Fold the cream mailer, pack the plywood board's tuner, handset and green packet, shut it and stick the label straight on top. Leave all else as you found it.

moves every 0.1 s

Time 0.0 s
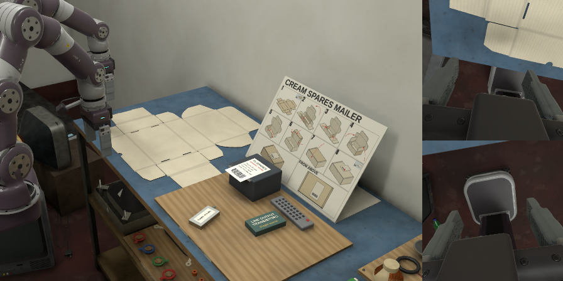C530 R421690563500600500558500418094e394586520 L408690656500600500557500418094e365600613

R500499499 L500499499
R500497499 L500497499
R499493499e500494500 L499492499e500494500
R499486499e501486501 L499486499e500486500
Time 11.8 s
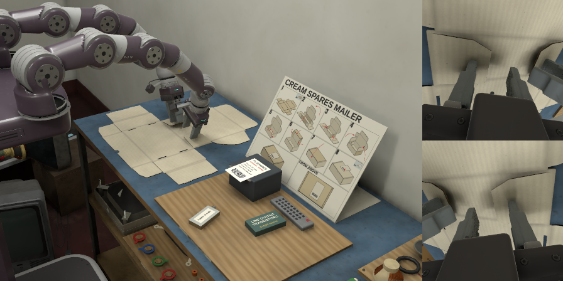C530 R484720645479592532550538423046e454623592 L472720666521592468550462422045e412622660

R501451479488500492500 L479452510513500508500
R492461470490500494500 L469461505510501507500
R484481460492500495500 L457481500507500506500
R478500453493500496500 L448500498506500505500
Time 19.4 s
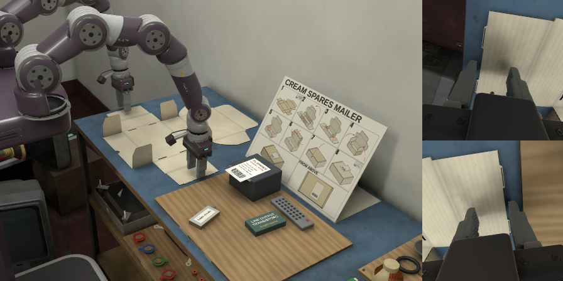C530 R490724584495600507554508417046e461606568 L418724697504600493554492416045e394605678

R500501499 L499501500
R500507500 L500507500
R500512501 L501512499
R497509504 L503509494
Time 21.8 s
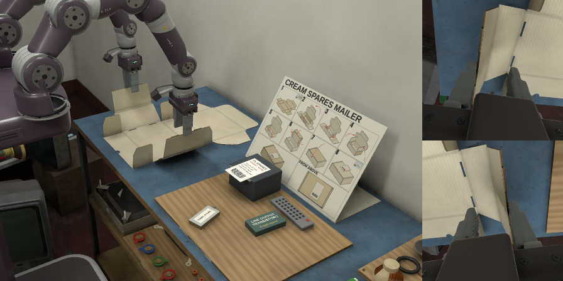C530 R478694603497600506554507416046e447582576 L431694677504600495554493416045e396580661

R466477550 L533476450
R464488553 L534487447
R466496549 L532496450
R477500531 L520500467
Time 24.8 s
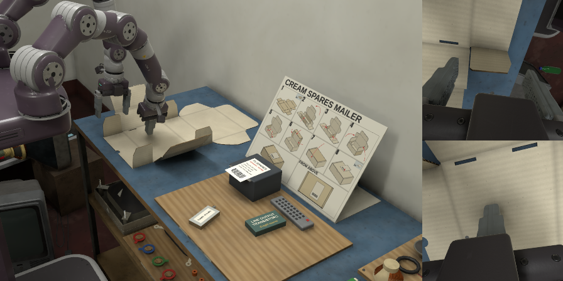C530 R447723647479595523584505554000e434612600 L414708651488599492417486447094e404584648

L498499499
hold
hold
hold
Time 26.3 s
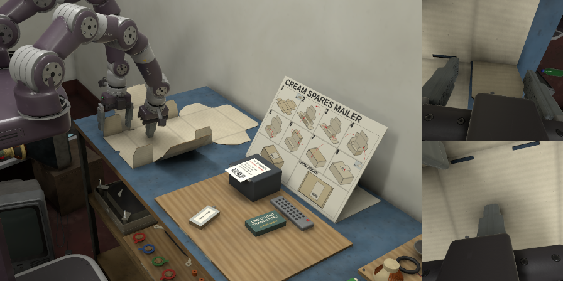C530 R447726647479595523584505554000e435616600 L416721651488599492417485446094e409596650

R499500500500500500505 L493478497
L495490497500500500500
hold
hold
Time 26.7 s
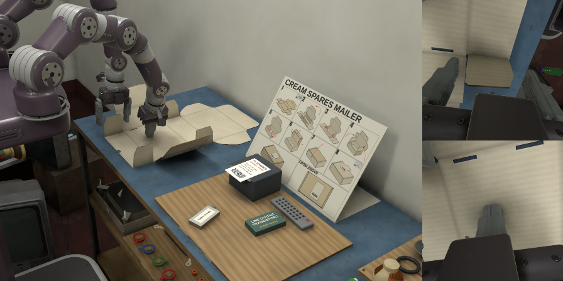C530 R447726647479595523584505554000e435616601 L415716650488599492417486446094e407591649

R502502501 L502511501
R503504503501501500500 L504520502
R502506503 L507515504
R501507501 L510503506
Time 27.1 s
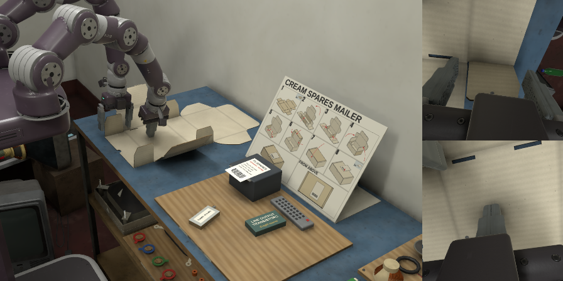C530 R447726648479595523584505554000e435617601 L416721651488599492417485446094e409597650

R500508501 L510494506
L510489506
R500508500 L512486508501500499500
L515485510502500498500
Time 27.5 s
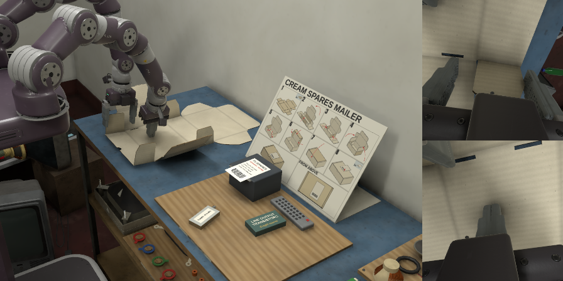C530 R448726648479595524584505554000e435617601 L420718654488599492417485446094e409595651

L519484511503500496500
L522485512503501495500
L525487514503501495500
L527490516503500494500
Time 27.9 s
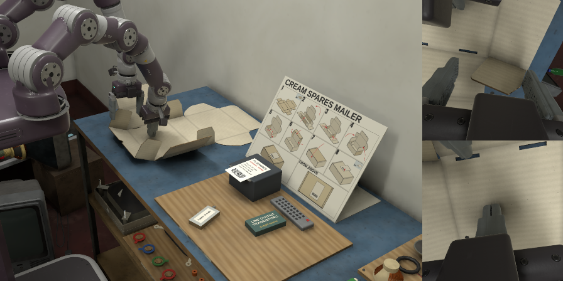C530 R448726649480595524584504554000e435617601 L427712658491599495416490446094e408591650

L529494516504500494500
L530500516504500494500
L530507517503500494500
L527513515503500494500
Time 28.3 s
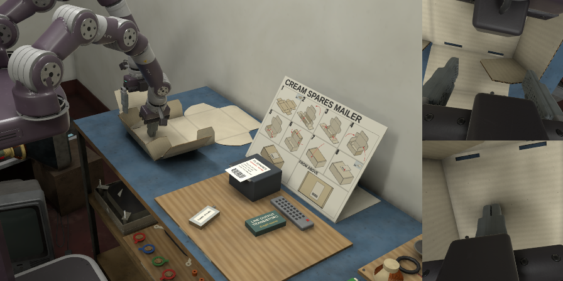C530 R448726649480595524584504554000e435617601 L438708664496600498416495446094e409592651

L516514509
L505512503
hold
hold
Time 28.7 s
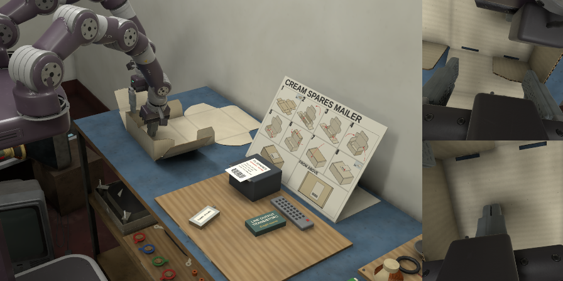C530 R448726649480595524584504554000e435617601 L443710667497600499416497446093e410595652

L497509498
R496502498499500501536
R494484497500501500500
R492464495501502499500
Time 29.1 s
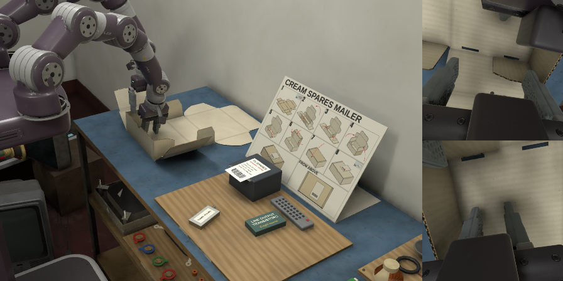C530 R447724648480595524585505553034e435614600 L443710667497600499416497446094e410595652

R494450497502502497500
R490452494501502497500
R479464488
R472483484500501500500
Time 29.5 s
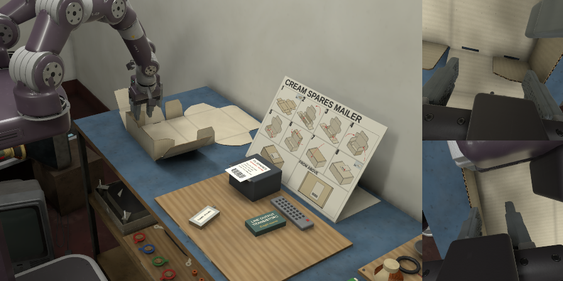C530 R442706645484595527586500550037e429595596 L443710667498600499416498446093e409594652

R476512486
R485529490
R493523495
hold
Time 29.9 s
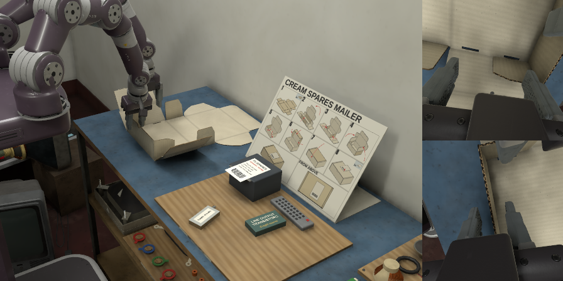C530 R436713641484595527587500550037e426599595 L443710667498600499416498446094e410594652

hold
R499499499500500500464 L497509498
hold
hold
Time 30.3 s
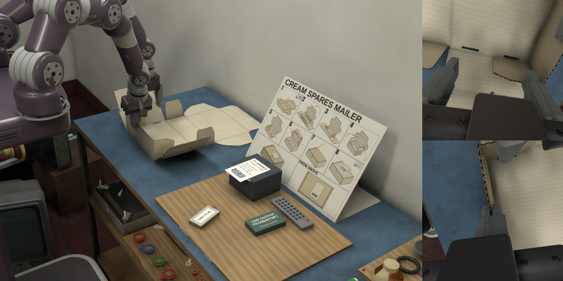C530 R435713641484595527587500550003e426599595 L443710667498600499416498446094e410594652

hold
L499504499
R499501500 L505488503501501498500
R500502500 L514476509501502497500
L527479517
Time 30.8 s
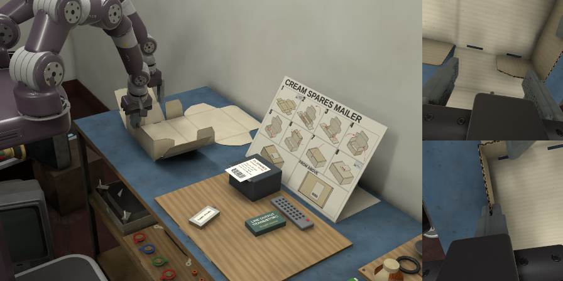C530 R435713641484595527587500550003e426599595 L446705669499600500415499447094e409592652

R498502498 L534495523500502499500
R493502495500500500500 L537507526500502500500
R488502492 L533511523
R484502490 L518507512501501499500
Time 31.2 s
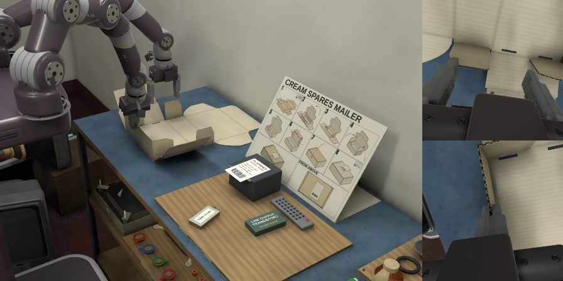C530 R434713640485595528587499550003e424598594 L461706679499600499414499449094e412605655

R484502490
hold
hold
hold
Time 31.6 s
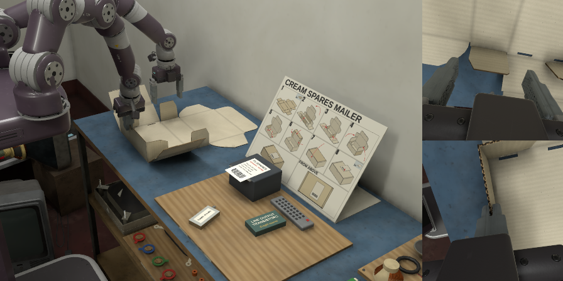C530 R430713638485595528587499550003e422598593 L462706679500600500413500450094e413606656

hold
hold
hold
L501526500
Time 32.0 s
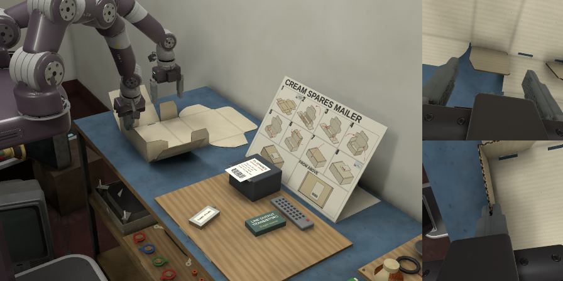C530 R430713638485595528587499550003e422598593 L462706679500600500413500450094e413606656

R500502499 L501549500
R502502500 L496539497
R503502501 L492511495
R502502501 L490494493500500499500
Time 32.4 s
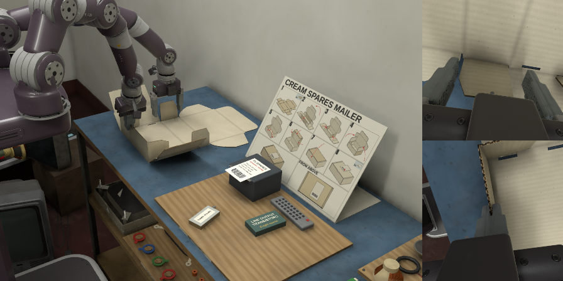C530 R431713638484595527586500550003e423598593 L461719679500600500414500450094e414617656

R502502501 L489489493
R503502501 L486487492
L483487490
L479488487
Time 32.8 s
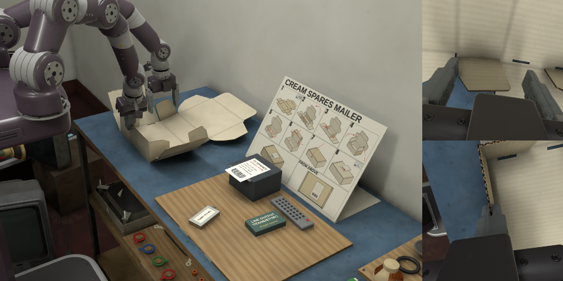C530 R431713638482595527586502551003e424598594 L458714677502600501413502450094e412607655

R501502501 L476490485
L474493483
R501502501 L472495482
R500502501 L470499481
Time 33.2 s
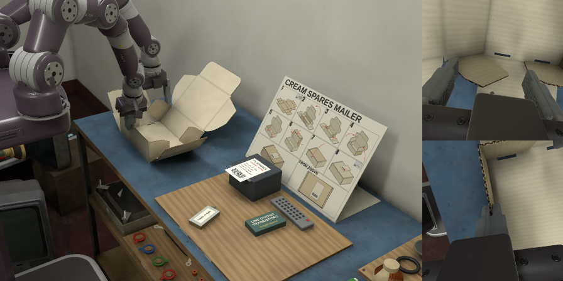C530 R431713638483595527586501552003e424598594 L450708671503600502413504450094e409596653

R500502500 L470504481
L472508483497500506500
R500502500 L476511485496500507500
L486514491498500503500
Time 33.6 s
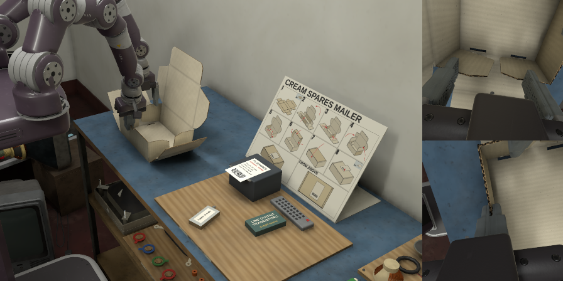C530 R430713638484595527586500551003e423598594 L440708665501600501414501450094e408591651

L495515495500500498482
L498514497
L497514497499500500500
hold
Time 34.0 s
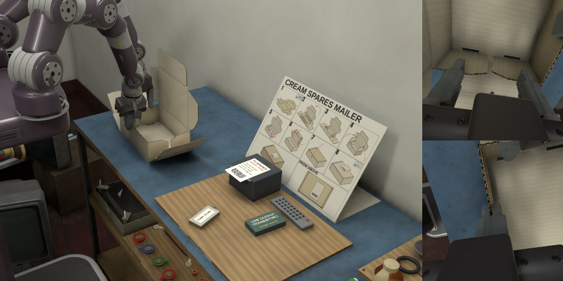C530 R431713638483595527586501551003e423598594 L438709664501600502413502450077e408591650

hold
hold
R500502500499501499517
R501499498499502499500 L501512500
R508481491498510502500
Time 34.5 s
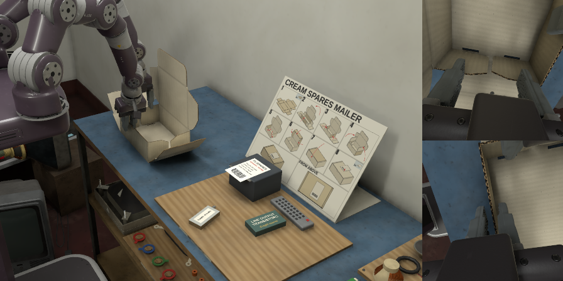C530 R430713638484595527587501550020e423598594 L438709664501600502413502450077e408591650

R517461483498518506500
R527460472497521509500
R534469465497521510500
R539477462496522510500
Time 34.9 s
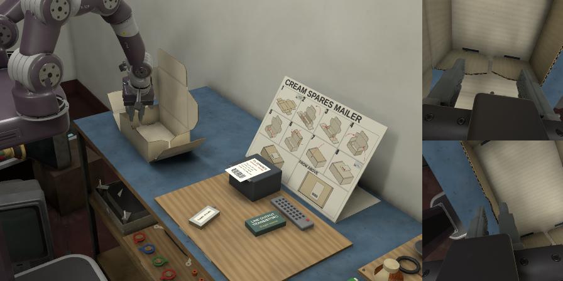C530 R440698627481594529596512524020e429585584 L438709664501600502413502450077e408591650

R541482460496522509480
R541484459496522509500
R541485459496522509500
R540487457496522510500
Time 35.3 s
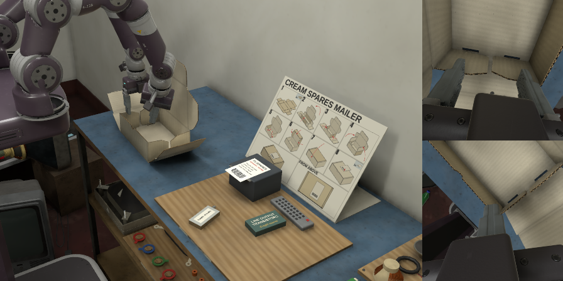C530 R457691609478592532596525492000e439580571 L438709664501600502413502450077e408591650

R538490454496522510500
R534494451496522509500
R530499448496522509500
R525509448496522509500
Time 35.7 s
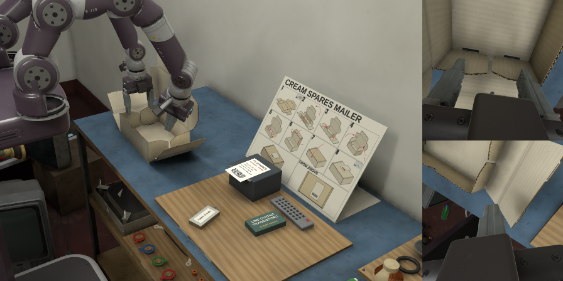C530 R471688588476590536584537461000e447579558 L438709664501600502413502450077e408591650

R522519451496522509500
R517535462496522509500
R512548474496522509500
R507556486495522509500
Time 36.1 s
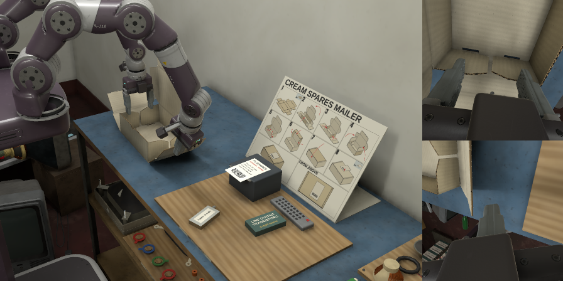C530 R478701572475589540562546436000e457591547 L438709664501600502413502450077e408591650

R504555493496520508500
R501536498497513505500
R500514500
hold
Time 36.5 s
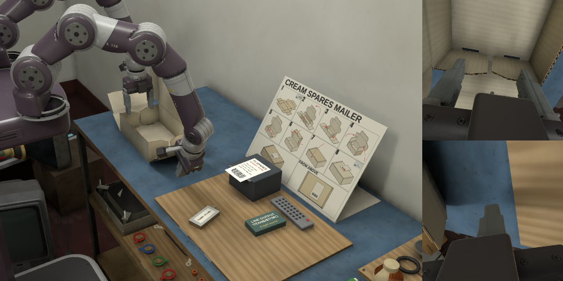C530 R479717570476588541545548424000e462605545 L438709664501600502413502450077e408591650

R500500501
R499499503500500500510
R492491514500501500508
R485482525500501499510
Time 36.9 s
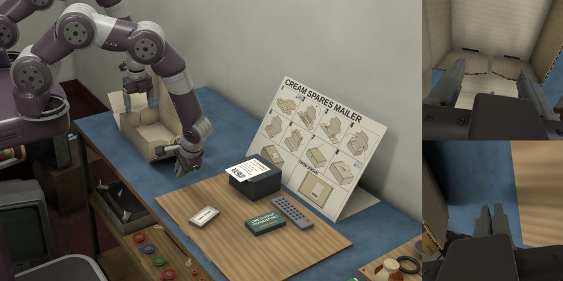C530 R477715572476588541544548424006e461603547 L438709664501600502413502450076e408591650

R483474529
R484471528500499500539
R484472529501499501500
R482476532502500502523
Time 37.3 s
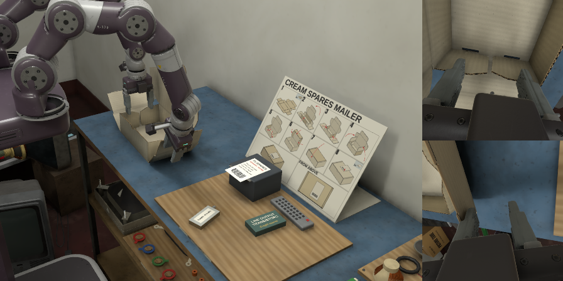C530 R471704584477588541545547424045e455591554 L438709664501600502413502450076e408591650

R480481534502500502500
R480488536502500502512
R480497535
R480505534501500502500
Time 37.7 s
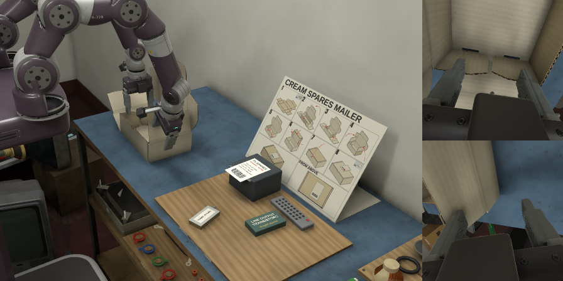C530 R462699598476587543544549425081e449587563 L438709664501600502413502450076e408591650

R481515532499500503500
R483523530497500505500
R487527523494499506500
R492526516490499507490
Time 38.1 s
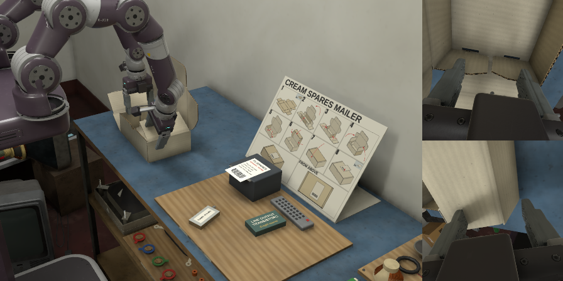C530 R455707610470587539541548423080e448594574 L438709664501600502413502450076e408591650

R497521508484498506500
R500516503479497503488
R501515500477496501500
R502515498476495499492
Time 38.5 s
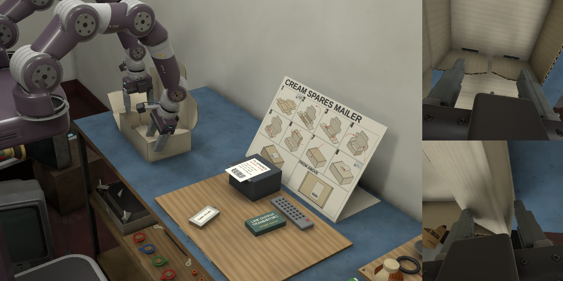C530 R455714611463592513542529414060e450600585 L438709663500600501413501450077e408591650

R503516496475493498500
R503517495476492497486
R504516493483495496500
R505513492490498495500
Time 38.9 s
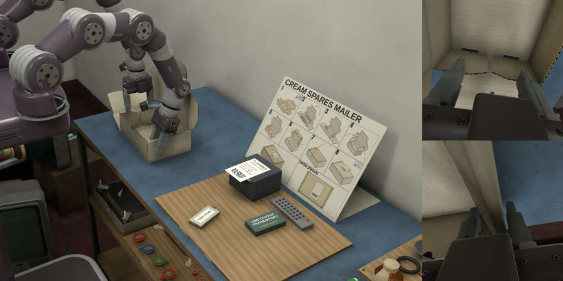C530 R456720609466592480550500413039e448610594 L438709663501600501413501450077e408591650

R504508495
hold
R502502499
hold
R501502499499500499470
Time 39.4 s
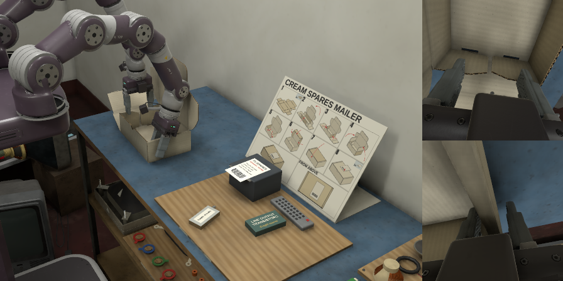C530 R457722608468592477550496414039e447612595 L438709663501600501413501450077e408591650

R502502498498500499500
R502503495497500499500
R501509496
R500514498
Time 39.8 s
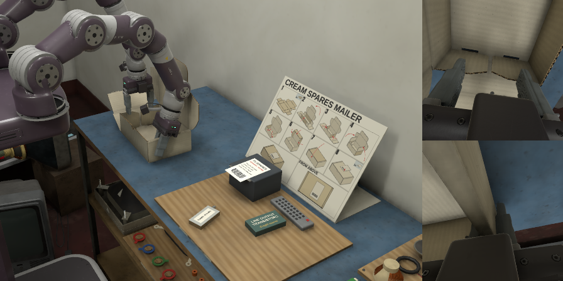C530 R457722607468592478550497413014e448612594 L438709663501600501413501450076e408591650

R500519498
R500522498497500499497
R499520498
R499515497496500500510
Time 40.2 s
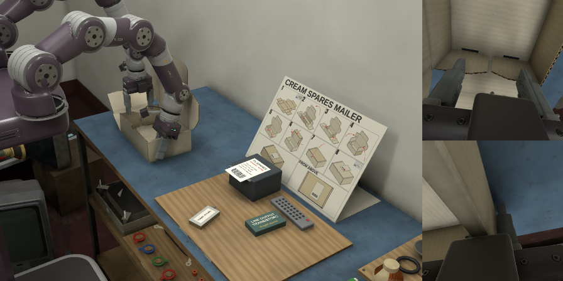C530 R458725607471593478550496414016e448614595 L438709663501600501413501450076e408591650

hold
hold
R496509497
hold
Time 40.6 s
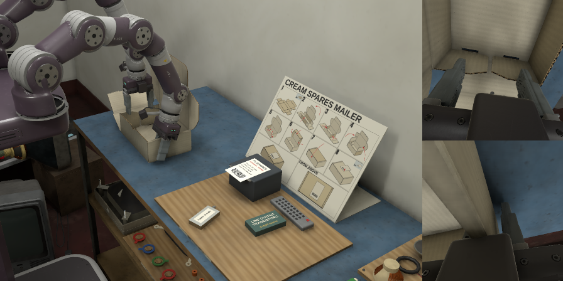C530 R458725608474594479550494413026e447614595 L438709663501600501413501450076e408591650

R495509497496500505490
hold
hold
R495508497
R495505497
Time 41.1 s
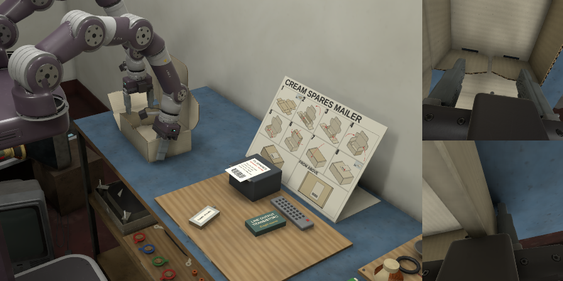C530 R458725608474594479549494413017e447613595 L438709663501600501413501450076e408591650

R495502497
hold
hold
R496503498
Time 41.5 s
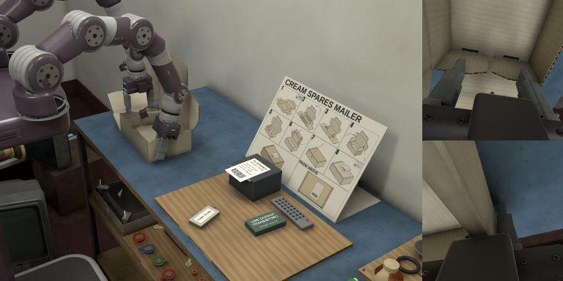C530 R458725607473594478549494413017e447613595 L438709663501600501413501450076e408591650

hold
L500508501500498498500
L499488500496488499500
L495464500492476500500
L489449506490470501500
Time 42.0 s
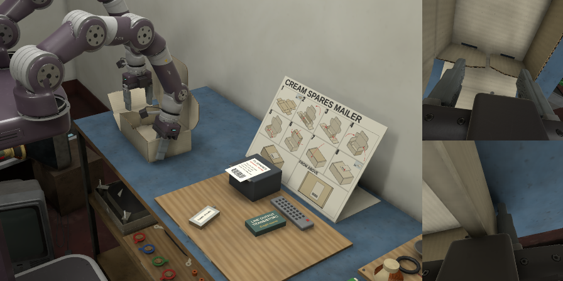C530 R458725607472594478549494413017e447613595 L437703663500600496423498436076e405586651

L480452514489469502460
L471468527488469502460
L465484537488469503460
L462495541488470503460
